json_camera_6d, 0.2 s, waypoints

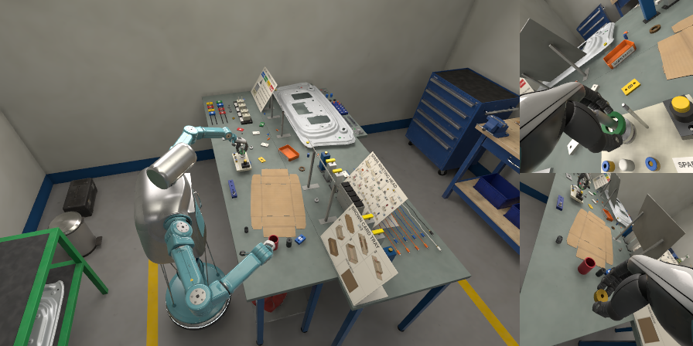R 33 394 1354, -1 73 69, 41 -62 67, 19, tips 15 28 125, 24 62 126, 6 62 125. L -132 -164 2157, 3 75 66, -80 42 -44, 38, tips 15 -18 124, 24 -72 126, 6 -71 126. Base. Camera 1466, 0 -73 -69
{"right": {"position": [0.033, 0.394, 1.354], "rotation": [-0.912, -0.287, 0.292, 0.409, -0.624, 0.665], "gripper": 0.019, "thumb": [0.015, 0.028, 0.125], "index": [0.024, 0.062, 0.126], "middle": [0.006, 0.062, 0.125]}, "left": {"position": [-0.132, -0.164, 2.157], "rotation": [0.603, 0.515, -0.609, -0.797, 0.419, -0.435], "gripper": 0.038, "thumb": [0.015, -0.018, 0.124], "index": [0.024, -0.072, 0.126], "middle": [0.006, -0.071, 0.126]}, "base": [0.000, 0.000, 0.000]}

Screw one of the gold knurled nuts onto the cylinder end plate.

{"right": {"position": [0.033, 0.394, 1.354], "rotation": [-0.910, -0.289, 0.298, 0.415, -0.622, 0.664], "gripper": 0.004, "thumb": [0.016, 0.032, 0.124], "index": [0.023, 0.059, 0.125], "middle": [0.007, 0.060, 0.125]}, "left": {"position": [-0.132, -0.155, 2.166], "rotation": [0.603, 0.523, -0.602, -0.797, 0.419, -0.434], "gripper": 0.023, "thumb": [0.015, -0.025, 0.123], "index": [0.023, -0.069, 0.125], "middle": [0.006, -0.069, 0.124]}, "base": [0.000, -0.001, 0.000]}
